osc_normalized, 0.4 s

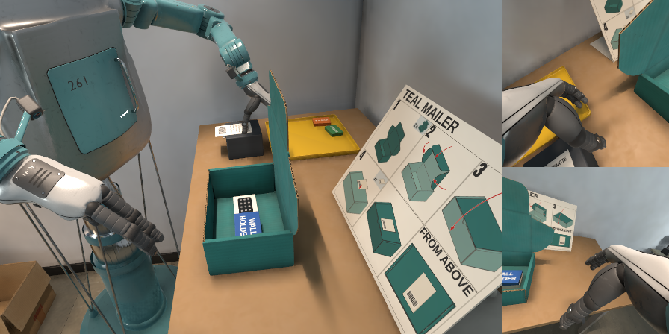R 431 -314 232, 14 36 -92, 98 -17 8, 96, tips 15 -12 123, 21 106 124, 4 106 125. L 418 249 104, -12 -37 -92, -91 -34 26, 72, tips 15 -3 124, 21 -90 125, 4 -90 125. Base. Camera 730 -556 512, -34 78 -52, 93 35 -9

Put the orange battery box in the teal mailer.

[0.000, 0.000, 0.000, 0.000, 0.000, 0.000, -1.00, 0.000, 0.000, 0.000, 0.000, 0.000, 0.000, 0.000, 0.000, 0.000, 0.303, 0.498, -0.061, -0.084, -0.045, 0.005, -0.51, 0.000, 0.000, 0.000, 0.000, 0.000, 0.000, 0.000, 0.000, 0.000, 0.000, 0.000, 0.000]
